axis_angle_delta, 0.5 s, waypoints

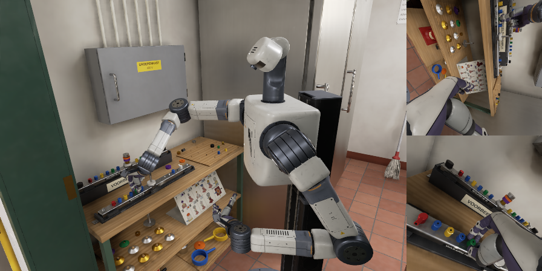R 611 -194 51, 8 -10 -99, 64 -76 12, 11, tips 13 34 123, 24 58 126, 5 61 126, -10 43 56, -22 42 51. L 215 -46 53, -29 -92 26, -64 38 66, 96, tips 15 12 123, 21 -106 124, 4 -106 125, -13 -107 122, -28 -104 102. Base. Camera 330 808 662, -4 -94 -34, -100 6 -4

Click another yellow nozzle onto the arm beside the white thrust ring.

right position: -0.5 -0.7 2.8; rotation: 0.01 0.01 -1.00 1.0; gripper: 3.3; thumb: 0.1 -1.1 0.1; index: 0.0 1.2 0.0; middle: 0.1 1.0 -0.1; ring: 0.0 -0.2 0.5; little: 0.1 -0.3 0.8
left position: 0.0 0.0 0.0
base: 0.0 0.0 0.0
